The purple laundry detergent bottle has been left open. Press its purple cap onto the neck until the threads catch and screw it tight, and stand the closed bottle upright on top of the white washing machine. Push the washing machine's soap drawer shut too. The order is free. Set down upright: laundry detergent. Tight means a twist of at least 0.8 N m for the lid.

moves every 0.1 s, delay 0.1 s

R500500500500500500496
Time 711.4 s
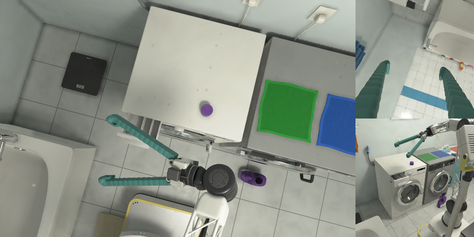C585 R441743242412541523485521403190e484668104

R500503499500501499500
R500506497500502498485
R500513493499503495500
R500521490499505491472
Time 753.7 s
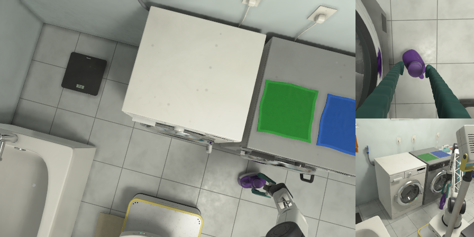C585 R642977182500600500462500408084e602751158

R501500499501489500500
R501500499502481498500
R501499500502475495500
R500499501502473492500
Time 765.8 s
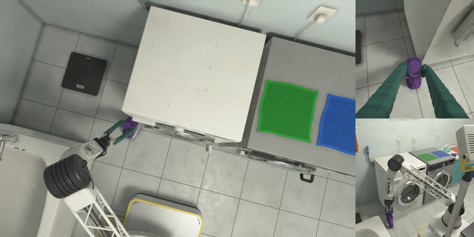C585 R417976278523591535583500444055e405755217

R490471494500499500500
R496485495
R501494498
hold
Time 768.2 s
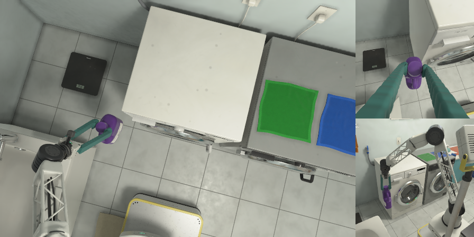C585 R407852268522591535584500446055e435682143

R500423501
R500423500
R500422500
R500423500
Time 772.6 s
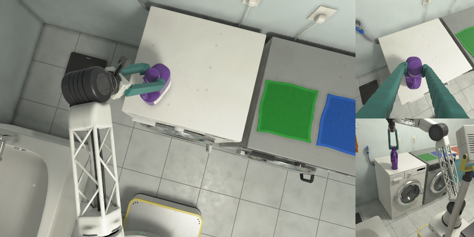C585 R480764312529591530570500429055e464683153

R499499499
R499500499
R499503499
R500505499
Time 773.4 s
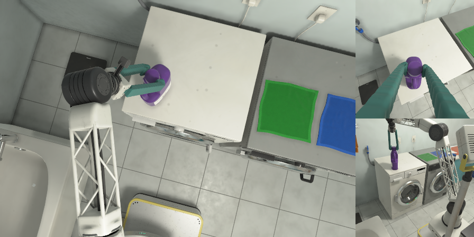C585 R480764311530591530570500429055e464683153

hold
hold
R499497499
R500503500500500500528
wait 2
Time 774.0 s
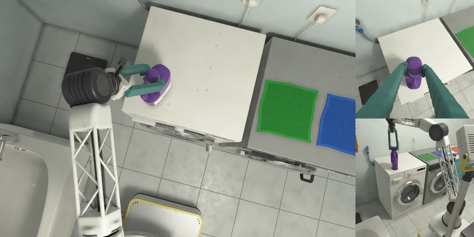C585 R479764311530591530570500429055e463682153

hold
hold
hold
hold
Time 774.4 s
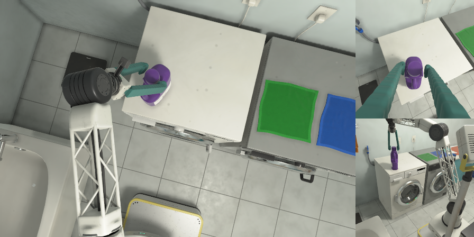C585 R480765312530591530570500429080e464682153

hold
hold
R499496499
R497490497
R495480495
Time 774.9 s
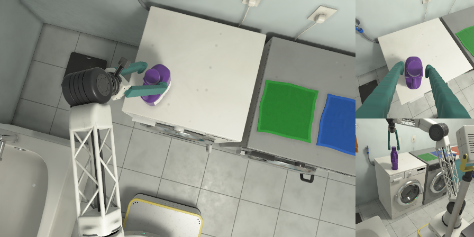C585 R479764311530591530570500429083e464682153

R494472493
R492466491
R490461490
R490459489500500500500
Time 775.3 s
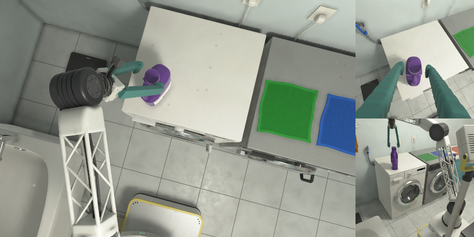C585 R476752308529591530571500429083e463682152

R490460489
R491464490
R492469492
R495477495
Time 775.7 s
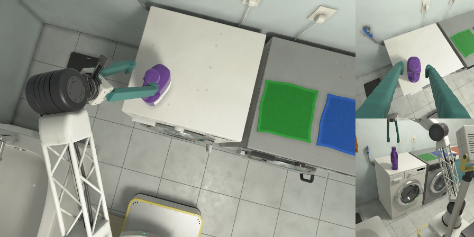C585 R472736304529591530571501429083e461682152

R497486497
R499494499
hold
hold
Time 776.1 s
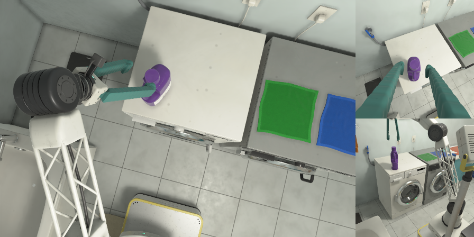C585 R471730302529591530571500429083e460683153

hold
hold
hold
hold
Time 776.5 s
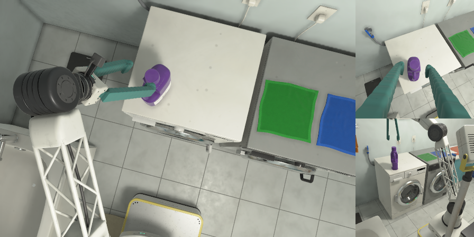C585 R471731303529591530571500429083e460683153

R500500500
hold
hold
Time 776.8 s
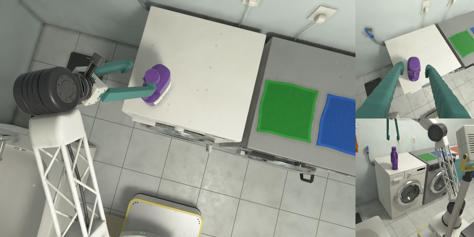C585 R471731303529591530571500429083e460683154

R501500500
hold
hold
R500500500
done
